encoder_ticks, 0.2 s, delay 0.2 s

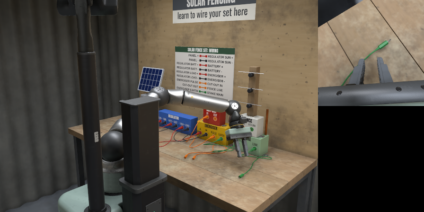R joints 66 70 -72 78 36 70 79, -183 -555 82, -44 23 -87, 47 88 0, 25. Torso joints 485. Base. Camera -844 588 630, 71 -66 -24, -68 -73 -1
2795,2841,1227,2937,2459,2839,2942,25,485,0,0,2048

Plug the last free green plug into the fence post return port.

2926,2899,1216,2838,2520,3081,3318,25,485,0,0,2048
